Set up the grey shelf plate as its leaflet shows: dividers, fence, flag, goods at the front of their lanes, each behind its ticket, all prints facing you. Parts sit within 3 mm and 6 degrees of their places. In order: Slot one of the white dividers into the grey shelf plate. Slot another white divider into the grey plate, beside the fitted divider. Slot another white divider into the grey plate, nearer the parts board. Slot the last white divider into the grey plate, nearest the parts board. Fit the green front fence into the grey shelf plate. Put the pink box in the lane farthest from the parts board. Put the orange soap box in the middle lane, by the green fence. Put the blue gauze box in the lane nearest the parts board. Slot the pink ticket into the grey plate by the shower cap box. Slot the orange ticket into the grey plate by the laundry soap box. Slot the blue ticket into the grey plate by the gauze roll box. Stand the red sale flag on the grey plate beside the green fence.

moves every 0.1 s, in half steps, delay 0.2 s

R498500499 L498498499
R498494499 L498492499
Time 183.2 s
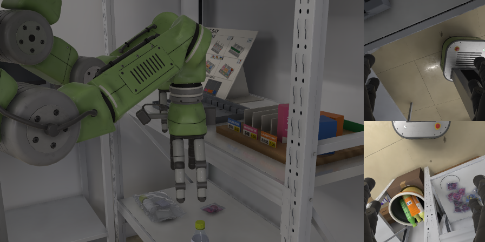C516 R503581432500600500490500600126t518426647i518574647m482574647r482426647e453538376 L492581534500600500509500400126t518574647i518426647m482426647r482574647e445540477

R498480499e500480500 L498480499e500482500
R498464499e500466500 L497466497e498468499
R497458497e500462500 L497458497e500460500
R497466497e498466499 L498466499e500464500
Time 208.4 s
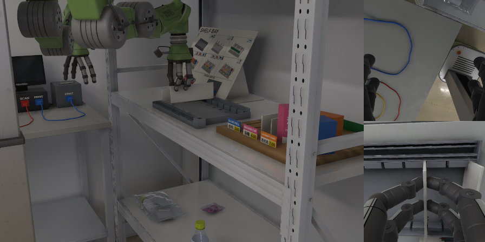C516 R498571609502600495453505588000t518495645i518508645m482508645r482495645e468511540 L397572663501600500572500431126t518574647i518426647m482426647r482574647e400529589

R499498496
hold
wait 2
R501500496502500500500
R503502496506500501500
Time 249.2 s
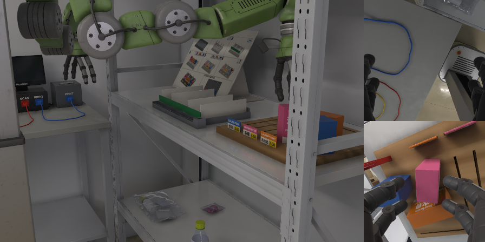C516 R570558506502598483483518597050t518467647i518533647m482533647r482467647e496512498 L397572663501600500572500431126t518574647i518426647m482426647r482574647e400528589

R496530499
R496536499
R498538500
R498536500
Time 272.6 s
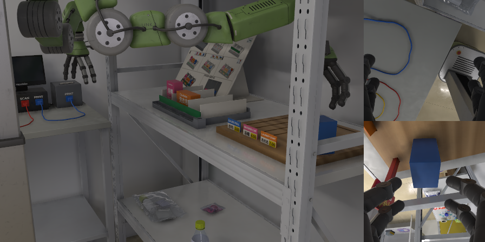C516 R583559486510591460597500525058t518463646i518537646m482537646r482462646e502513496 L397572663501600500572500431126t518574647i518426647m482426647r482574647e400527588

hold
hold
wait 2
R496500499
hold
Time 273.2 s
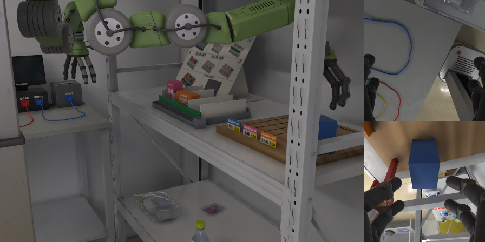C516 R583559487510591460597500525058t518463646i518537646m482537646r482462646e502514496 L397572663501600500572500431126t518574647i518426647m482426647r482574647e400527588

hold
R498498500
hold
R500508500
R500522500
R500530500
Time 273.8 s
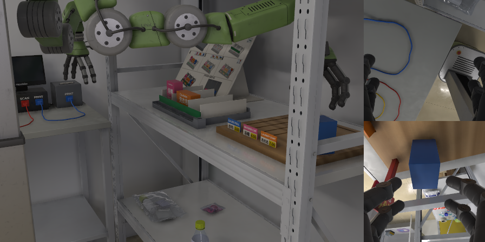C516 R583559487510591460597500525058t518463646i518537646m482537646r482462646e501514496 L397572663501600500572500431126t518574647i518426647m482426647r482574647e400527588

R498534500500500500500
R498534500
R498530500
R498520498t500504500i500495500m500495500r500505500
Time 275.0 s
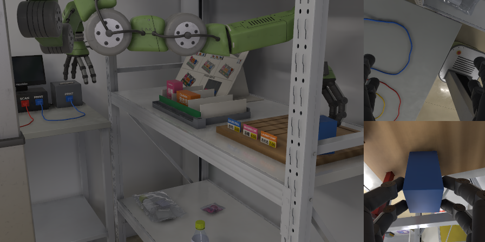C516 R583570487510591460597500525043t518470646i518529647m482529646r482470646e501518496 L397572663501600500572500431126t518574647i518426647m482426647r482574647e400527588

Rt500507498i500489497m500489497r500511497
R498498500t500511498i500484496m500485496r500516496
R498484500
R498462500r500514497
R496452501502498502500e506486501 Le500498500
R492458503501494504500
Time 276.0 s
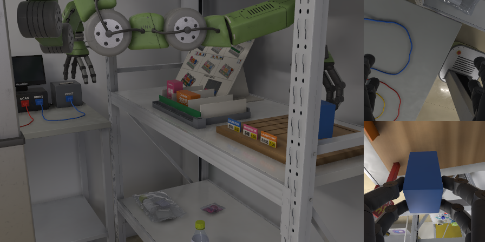C516 R581560490509592463594504534040t518471646i518527646m482527646r482472646e500515497 L397572663501600500572500431126t518574647i518426647m482426647r482574647e400527588

R470498528506468515500
R470496528506466517500
R470496528506466517500
R472498528506466515500
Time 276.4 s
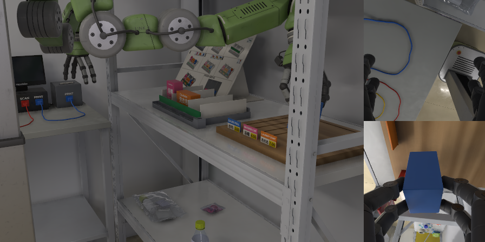C516 R575560496507594468584512553040t518471646i518527646m482527646r482472646e497516497 L397572663501600500572500431126t518574647i518426647m482426647r482574647e400527588

R472498528508466513500
R470496528508466513500
R470496528506466513500
R472498526506464513500
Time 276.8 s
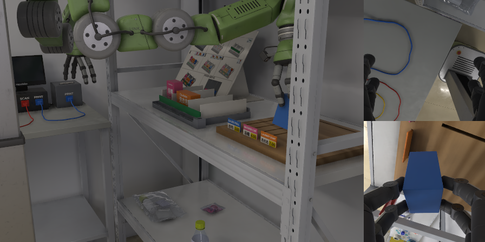C516 R569560502505597474565517574040t518471646i518527646m482527646r482472646e494516498 L397572663501600500572500431126t518574647i518426647m482426647r482574647e400527588

R472498526509464511500
R470498528509466511500
R470496528509466511500
R472496528509466509500
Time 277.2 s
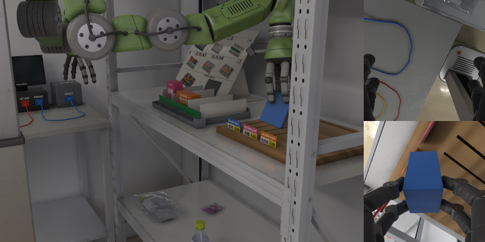C516 R563559509503598480541517589040t518471646i518527646m482527646r482472646e490516499 L397572663501600500572500431126t518574647i518426647m482426647r482574647e400527588

R472498528509464509500
R470498528509464509500
R470496528509464509500
R472496526509464507500
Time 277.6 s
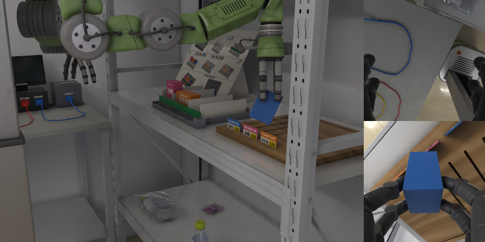C516 R557559516500599487515513598040t518471646i518527646m482527646r482472646e487516499 L397572663501600500572500431126t518574647i518426647m482426647r482574647e400527588

R472498526509464507500
R470498528509466507500
R470496528509466505500
R470498526511464506500
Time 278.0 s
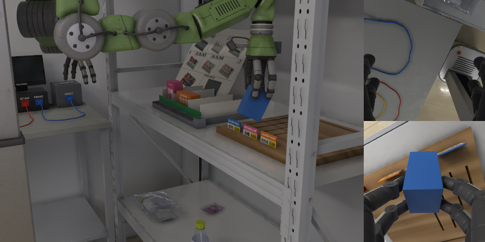C516 R551559522497600493487507599040t518471646i518527646m482527646r482472646e483516499 L397572663501600500572500431126t518574647i518426647m482426647r482574647e400527588

R472498528511464506500
R472496528510464503500
R472496526510464503500
R470498526512464504500
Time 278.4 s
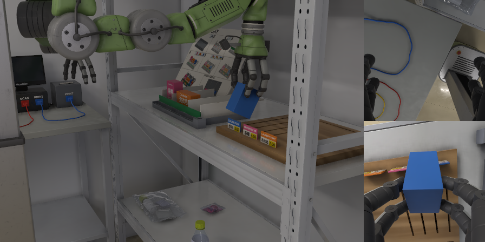C516 R545558529495600499461499592040t518471646i518527646m482527646r482472646e480516500 L397572663501600500572500431126t518574647i518426647m482426647r482574647e400527588

R470498526512464504500
R472498526512464502500
R472498528512466502500
R470498528512466500500
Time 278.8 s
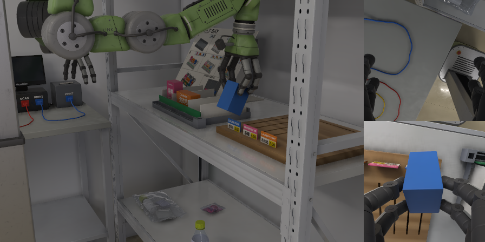C516 R538558536492599506434490575040t518471646i518527646m482527646r482472646e476517500 L397572663501600500572500431126t518574647i518426647m482426647r482574647e400527588

R470496526512464500500
R472498526512464500500
R472498528512464500500
R472496528512464498500
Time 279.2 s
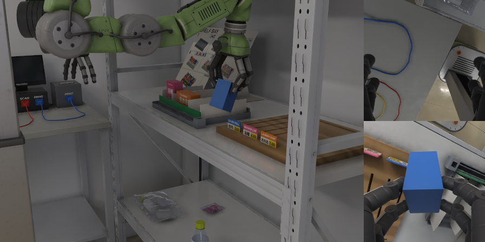C516 R532557542490599512419485556040t518471646i518527646m482527646r482472646e474519500 L397572663501600500572500431126t518574647i518426647m482426647r482574647e400527588

R464496527512466498500
R454498526512468498500
R438496526512472498500
R418496527510478499500
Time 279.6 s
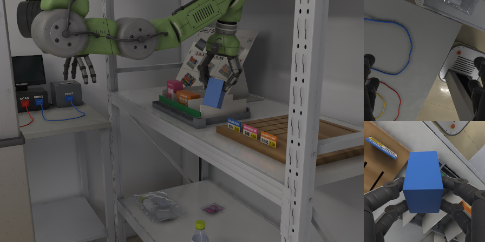C516 R524557550488598518406483528040t518471646i518527646m482527646r482472646e469521500 L397572663501600500572500431126t518574647i518426647m482426647r482574647e400527588

R418494527508480499500
R438494528508478497500
R467496532510474497500
R499498538510470497500
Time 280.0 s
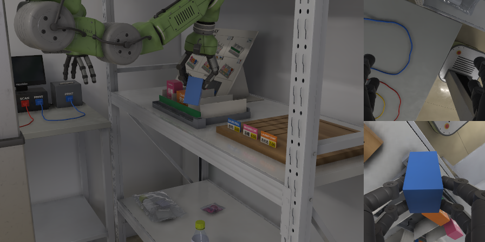C516 R508556556487596523402484511040t518471646i518527646m482527646r482472646e461524497 L397572663501600500572500431126t518574647i518426647m482426647r482574647e400527588

R519498541513468496500
R526498542515466494500
R527498538515466492500
R530496532515466492500e529500522
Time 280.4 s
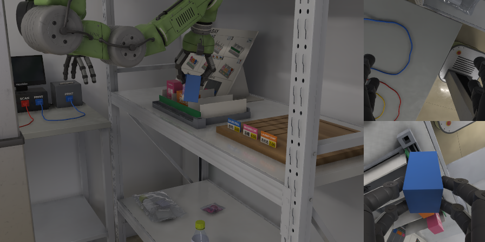C516 R510556566483595528402487485040t518471646i518527646m482527646r482472646e466526502 L397572664501600500572500431126t518574647i518426647m482426647r482574647e400527588

R529496526515468492500
R529496520515472492500
R526504514513476492500
R519514509509484493500
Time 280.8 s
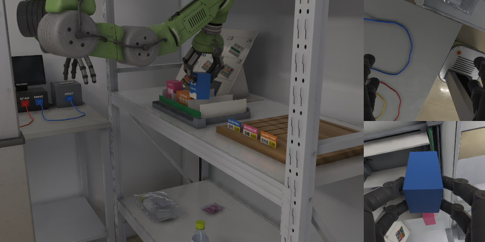C516 R515556572481593533407494463040t518471646i518527646m482527646r482472646e471526506 L397572663501600500572499431126t518574647i518426647m482426647r482574647e400526588

R509532505505492497500
R502550500502496498500
R498556498
R499552496
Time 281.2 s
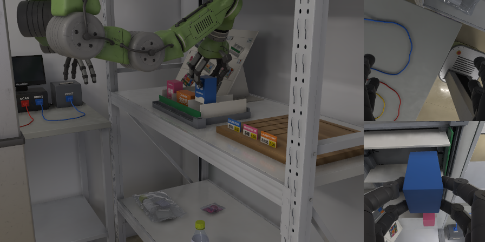C516 R519562575480591536412499453040t518471646i518527646m482527646r482472646e474531507 L397572664501600500572500431126t518574647i518426647m482426647r482574647e400526588

R499534496
R499514496
R498502498
hold
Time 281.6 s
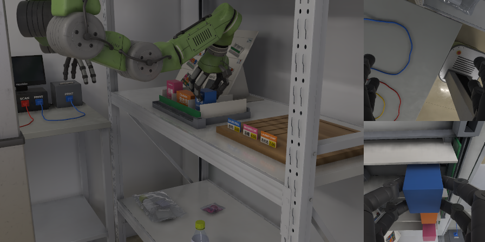C516 R519570575481591536412500453040t518471646i518527646m482527646r482472646e473535506 L397572663501600500572500431126t518574647i518426647m482426647r482574647e400526588

hold
R499500496t500510497i500487497m500488498
R495502493500502498500
R495504493
R495506493500500498500i500486496m500486496
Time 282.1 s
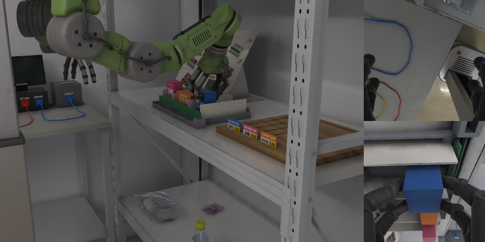C516 R519571574481591536412500453039t518472646i518527646m482527646r482472646e473535506 L397572664501600500572500431126t518574647i518426647m482426647r482574647e400526588

R497506494498500498500
R499506496
R498506498
R498506498
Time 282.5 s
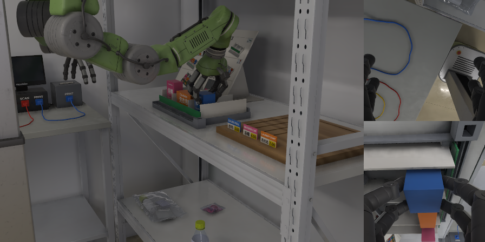C516 R518572573483592535411501454039t518472646i518527646m482527646r482472646e471537505 L397572663501600500572500431126t518574647i518426647m482426647r482574647e400526588

R498506498
R498506498
R498504498
R498504498
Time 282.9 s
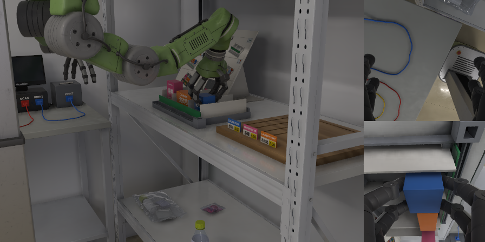C516 R518574574483592535411501454039t518472646i518527646m482527646r482472646e471537505 L397572663501600500572500431126t518574647i518426647m482426647r482574647e400526588

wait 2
R498502498t500505499i500493499m500494499r500507499
R498500498t500499500i500499500m500499500r500500501
Ri500501500m500501500r500499500
Rt500499500i500501500m500501500r500499500
Rt500499500i500502500m500502500r500498499
Rt500498500i500503500m500502500r500498500
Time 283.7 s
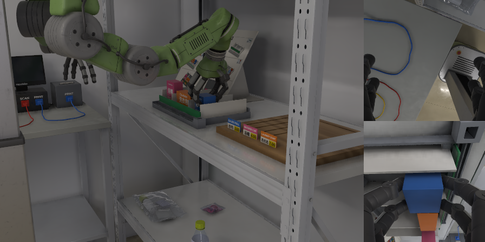C516 R518574574483592535411501454043t518470646i518529646m482529646r482470647e471537505 L397572663501600500572500431126t518574647i518426647m482426647r482574647e400526588

Rt500492500i500509500m500508500r500493500
R498496498t500494500i500507500r500494500
R498480498
R498464498502500500500i500502500
R498454498
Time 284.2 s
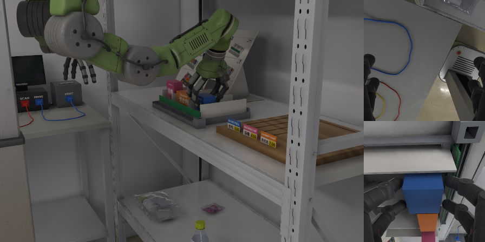C516 R518574574483592535411501454056t518463646i518535647m482535646r482464647e471537505 L397572663501600500572500431126t518574647i518426647m482426647r482574647e400526588

R501454496t500502500i500497500m500497500r500503500
R504464486498500498500t500508500i500491500m500492500r500509500
R510480475496500497500t500512500i500488500m500488500r500512500
R519494454493500495500t500512500i500488500m500488500r500512500
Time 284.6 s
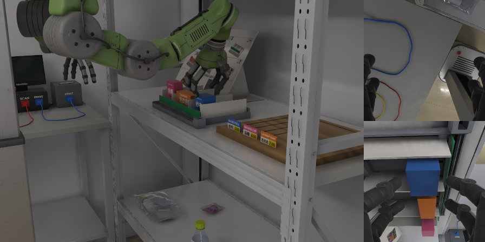C516 R518565574483592536411501454057t518463646i518537646m482537646r482463646e472533506 L397572663501600500572500431126t518574647i518426647m482426647r482574647e400526588

R529506433489500492500t500511500i500488500m500488500r500512500
R536510418487500490500t500511500i500489500m500489500r500511500
R541510411485500490500t500503499i500495499m500496499r500505499
R541510409486500488500t500501500i500499500m500499500r500501500e499492478
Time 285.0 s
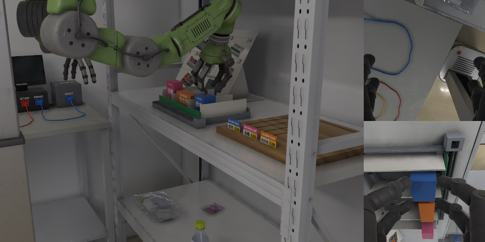C516 R523563564486594531411502454029t518477646i518523647m482523646r482477647e472532503 L397572664501600500572499431126t518574647i518426647m482426647r482574647e400526588

R539512408484500488500i500499500m500499500r500501500e495488477 Le500498500
R539510409484498488500t500505499i500493498m500494498r500506498
R539512408483498490500t500501500i500498500m500499500r500502500
R541512409483500490500t500501500i500498500m500499500r500502500
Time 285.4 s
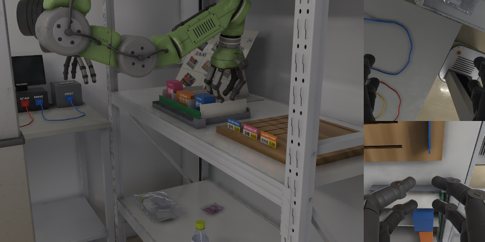C516 R532566545494598521412505454020t518482646i518518646m482518646r482482646e471530498 L397572663501600500572500431126t518574647i518426647m482426647r482574647e400526588

R541510411486500488500t500503499i500495498m500494498r500506498
R535510422487500490500t500499500i500501500m500501500r500499500
R527512437489500492500t500503499i500495499m500496499r500504499
R516518460493500495500t500499501i500503502m500502502r500497502
